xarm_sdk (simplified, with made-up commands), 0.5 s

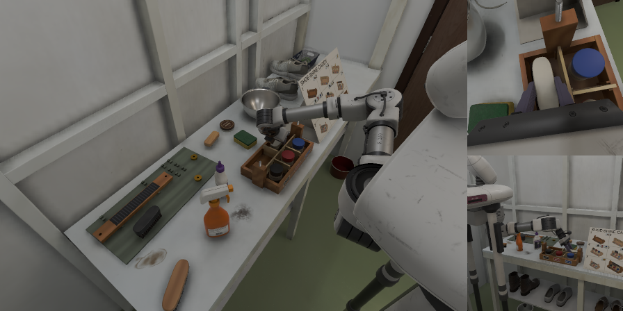R 701 -301 59, 10 -56 -82, -98 -18 0, 37. Base. Camera 205 398 795, 53 -47 -70, -68 -73 -3
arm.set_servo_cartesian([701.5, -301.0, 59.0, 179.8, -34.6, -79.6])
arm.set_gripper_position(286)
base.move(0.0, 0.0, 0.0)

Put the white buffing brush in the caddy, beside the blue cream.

arm.set_servo_cartesian([701.5, -300.4, 53.8, 180.0, -34.3, -79.2])
arm.set_gripper_position(402)
base.move(0.1, 0.2, 0.0)
